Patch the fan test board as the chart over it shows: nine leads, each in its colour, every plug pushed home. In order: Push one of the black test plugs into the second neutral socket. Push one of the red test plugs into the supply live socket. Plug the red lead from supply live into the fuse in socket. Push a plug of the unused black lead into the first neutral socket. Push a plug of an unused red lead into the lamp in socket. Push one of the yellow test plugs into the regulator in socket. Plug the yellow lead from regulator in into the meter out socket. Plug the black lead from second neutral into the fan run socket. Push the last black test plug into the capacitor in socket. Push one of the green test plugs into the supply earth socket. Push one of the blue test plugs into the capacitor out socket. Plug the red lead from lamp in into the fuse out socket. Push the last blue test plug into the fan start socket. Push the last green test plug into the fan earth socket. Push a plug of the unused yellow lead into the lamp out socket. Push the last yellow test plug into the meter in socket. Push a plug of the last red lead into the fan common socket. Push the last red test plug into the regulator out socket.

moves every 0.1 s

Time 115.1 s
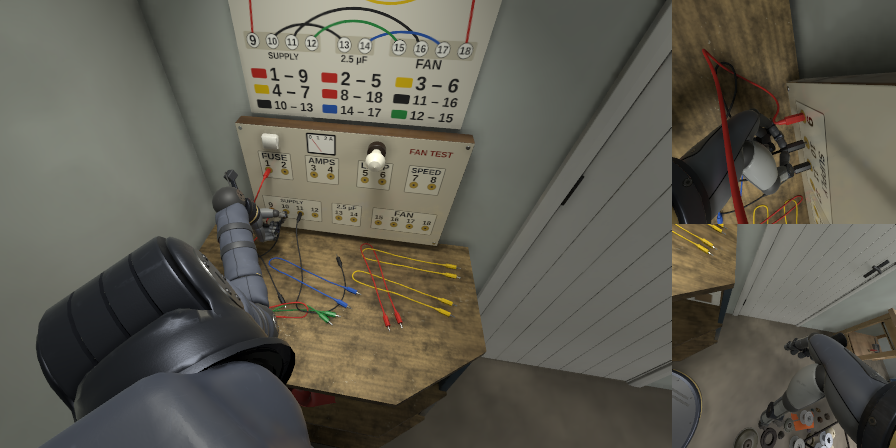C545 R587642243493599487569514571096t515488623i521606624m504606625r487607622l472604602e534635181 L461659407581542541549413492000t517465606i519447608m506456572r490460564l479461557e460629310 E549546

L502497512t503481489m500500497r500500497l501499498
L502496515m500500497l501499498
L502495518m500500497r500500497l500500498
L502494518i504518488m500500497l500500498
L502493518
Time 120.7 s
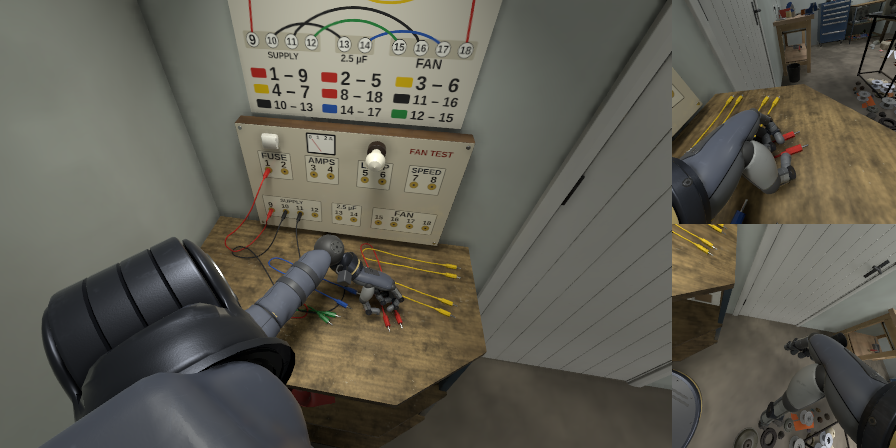C545 R587642243493599487569514571096t515488623i521606624m504606625r487607622l472604602e534635181 L529677341519588456402513483007t518469606i518437608m506457574r490460566l479461559e450632298 E549546

L506517490502500491500
L503514495500500496500
L501508499500500498500
L499503500
L497501500e502501497
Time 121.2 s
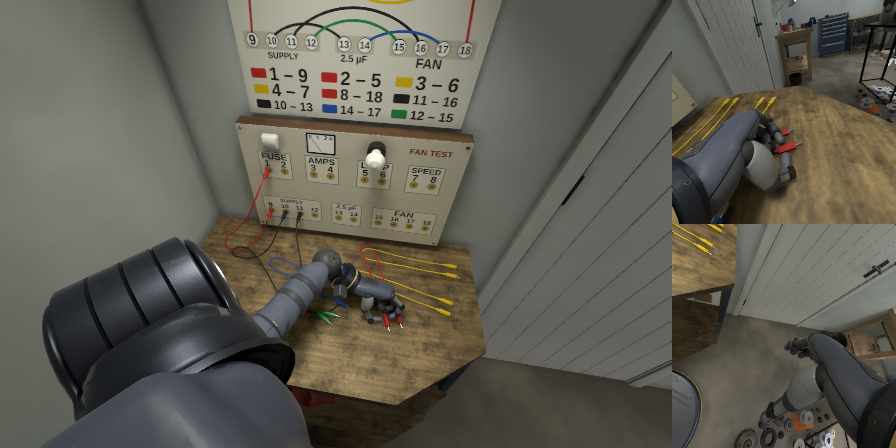C545 R587642243493599487569514571096t515488623i521606624m504606625r487607622l472604602e534635181 L530682339525587457403520483006t518468606i518437608m506457574r490460566l479461559e451633294 E549546

L494501499t499500500
L493501498
L491501498
L492501499500500502500
L497501499498500511500t499502501
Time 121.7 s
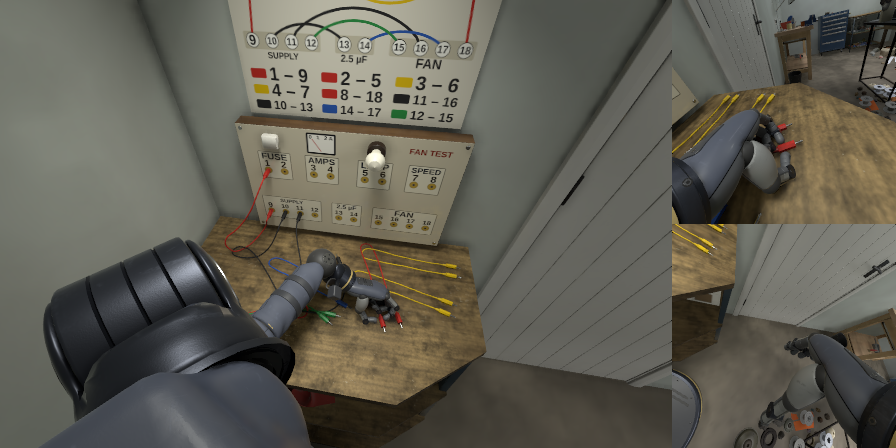C545 R587642243493599487569514571096t515488623i521606624m504606625r487607622l472604602e534635181 L526682339522587457403516483006t518468606i518437608m506457574r490460566l479461559e450633293 E549546

L503502499496500518500
L504503501497500514500
L502503501
L500503500
hold
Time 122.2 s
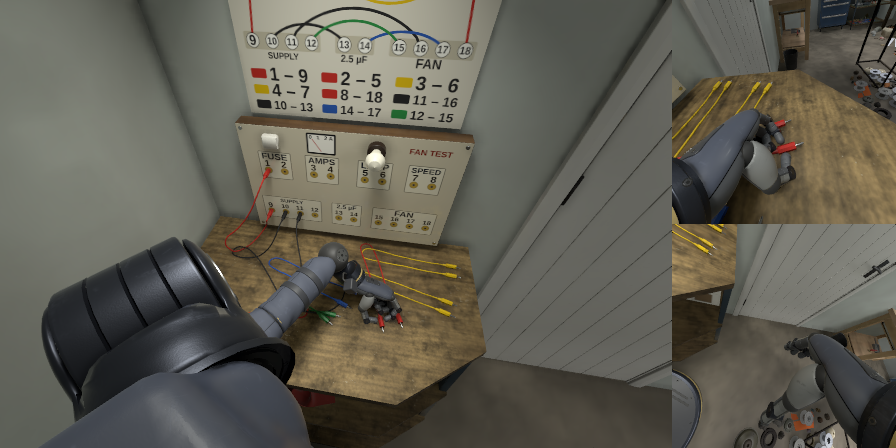C545 R587642243493599487569514571096t515488623i521606624m504606625r487607622l472604602e534635181 L526683339508588454401500483007t518469606i518437608m507457574r490460566l479461559e452632298 E549546

R500500500 Lt499500500
hold
hold
L500502499m499499500
R500500501
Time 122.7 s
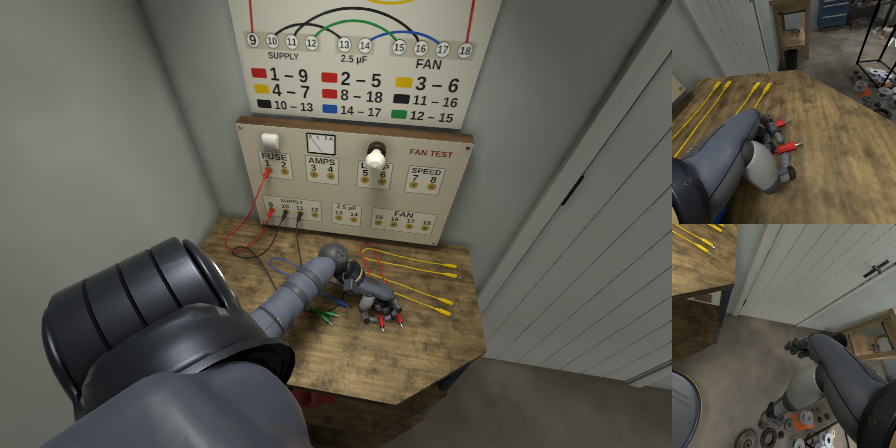C545 R587642243493599487569514571096t515488623i521606624m504606625r487607622l472604602e534635181 L526683339508588454401500483007t518469606i518437607m506456574r490460566l479461559e451632297 E549546

Lt499500501
hold
Li499501501
hold
hold
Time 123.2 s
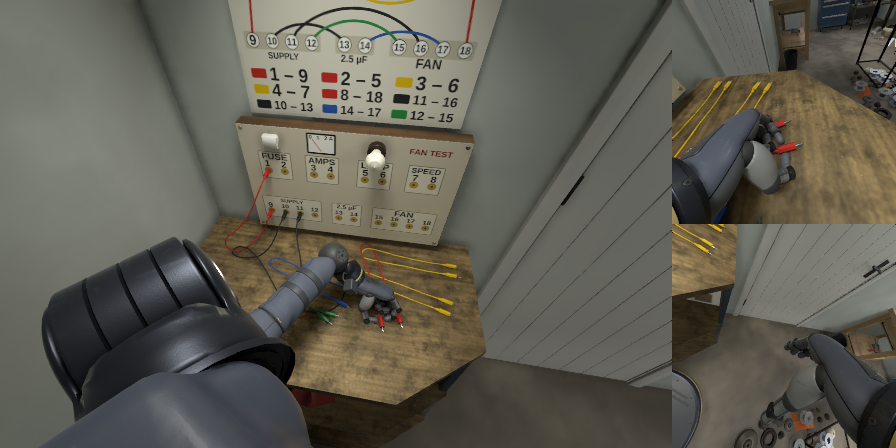C545 R587642243493599487569514571096t515488623i521606624m504606625r487607622l472604602e534635181 L526683339508588454401500483007t518469606i518438608m506456574r490460566l479461559e451632297 E549546

Lt499500501m501500500
L500502500500501500500t500495500i501505500
L500502500500502500500
L500501500500503500500i501505500
Lt500501499i500501499
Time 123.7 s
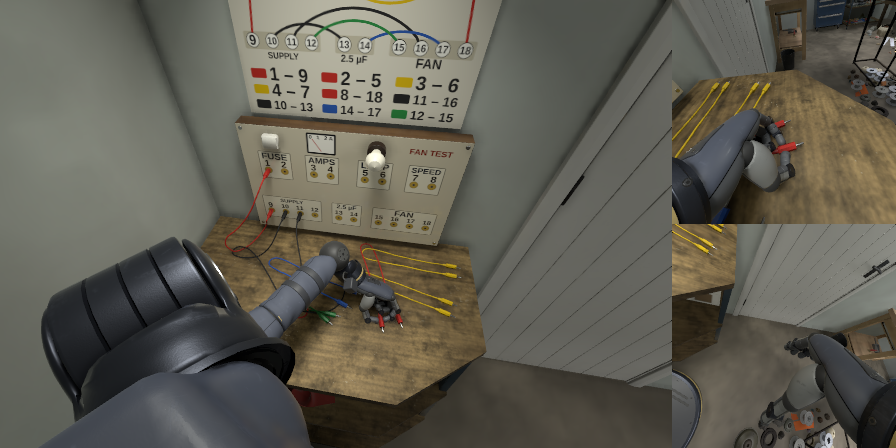C545 R587642243493599487569514571096t515488623i521606624m504606625r487607622l472604602e534635181 L526683339507588454401500486002t518466607i519441608m507456574r490460566l479461559e452632298 E549546

L500502499t500498498i501504498m500500499r500499498l500500499
Lt500494496i501506496m500500497r500500497l500500497
Lt500492496i501507496
Li501507497m500500497r500500497
L500496500m500500497r500500497l501499498
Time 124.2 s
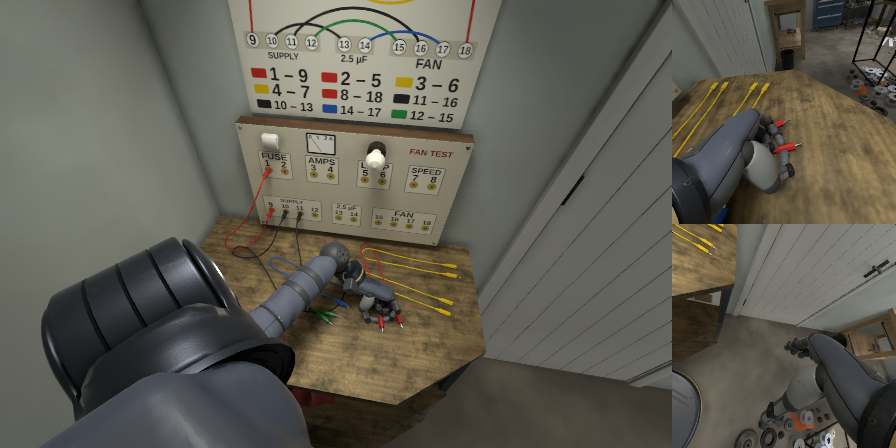C545 R587642243493599487569514571096t515488623i521606624m504606625r487607622l472604602e534635181 L526683339507588453401500486001t518465605i519443607m507456571r491460563l479461556e452632298 E549546

L500483500t501493497i501507497m500500497l501499498
L500469500t501494498i501506498m500500497r500500497l501499498
L500463500t500497499i500503499m500500497l500500498
L500464501m500500497r499500497l500500498
L499469503499497501500m500500497r499499498
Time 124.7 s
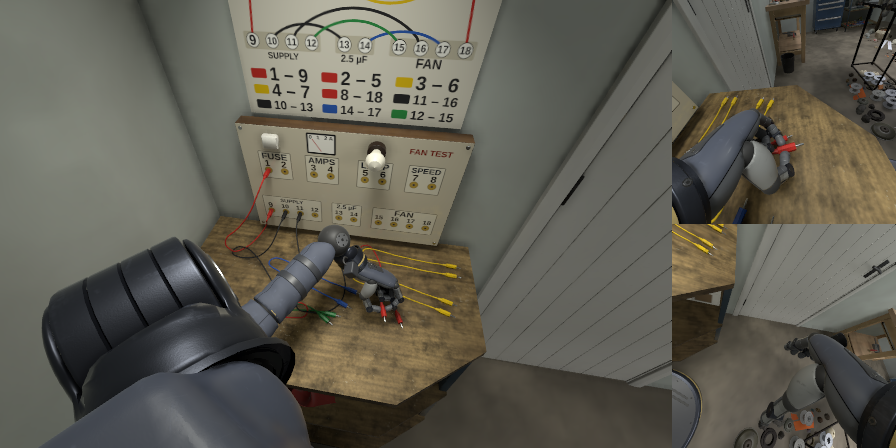C545 R587642243493599487569514571096t515488623i521606624m504606625r487607622l472604602e534635181 L526667339507588454401500485002t518466606i518442608m507456566r490460559l479460553e449631300 E549546

L498474506499493502500l500499499
L497481508498489504500
L496486510497486505500e502501497
L495492513497482506500r500498499
L495497515496478507500
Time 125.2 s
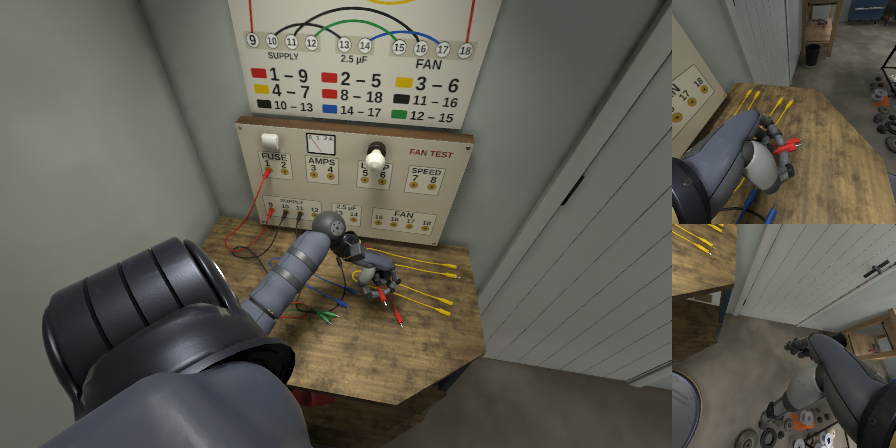C545 R587642243493599487569514571096t515488623i521606624m504606625r487607622l472604602e534635181 L524659344511587452409490460002t517466606i518442608m507456564r490458558l479459552e448631299 E549546

L494502518495475508500
L493502519494473509500
L493500518493472508500
L494497517493472507500
L495493516492472507500
